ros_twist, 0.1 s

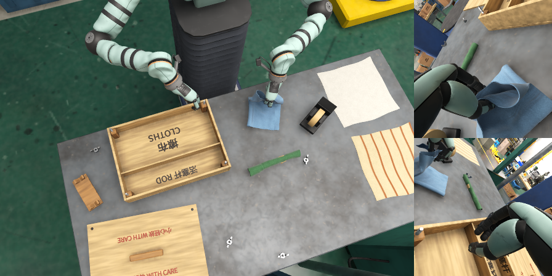R 463 -220 1042, 7 5 -100, 81 58 9, 14, tips 13 26 105, 17 52 106, 3 52 105. L 497 81 948, -8 4 -100, -90 43 9, 0, tips 13 -34 103, 17 -46 105, 3 -46 105. Base. Camera 928 -323 2091, -29 10 -95, 31 95 1

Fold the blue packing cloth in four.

right_twist: {linear: {x: 0.000, y: 0.000, z: 0.000}, angular: {x: 0.00, y: 0.00, z: 0.00}}
right_gripper: {position: 0.014}
right_thumb: {thumb_x: 0.000, thumb_y: 0.000, thumb_z: 0.000}
right_index: {index_x: 0.000, index_y: 0.000, index_z: 0.000}
right_middle: {middle_x: 0.000, middle_y: 0.000, middle_z: 0.000}
left_twist: {linear: {x: 0.080, y: -0.044, z: -0.043}, angular: {x: 0.26, y: 0.53, z: -0.01}}
left_gripper: {position: 0.000}
left_thumb: {thumb_x: 0.000, thumb_y: 0.000, thumb_z: 0.000}
left_index: {index_x: 0.000, index_y: 0.000, index_z: 0.000}
left_middle: {middle_x: 0.000, middle_y: 0.000, middle_z: 0.000}
cmd_vel: {linear: {x: 0.000, y: 0.000}, angular: {z: 0.00}}
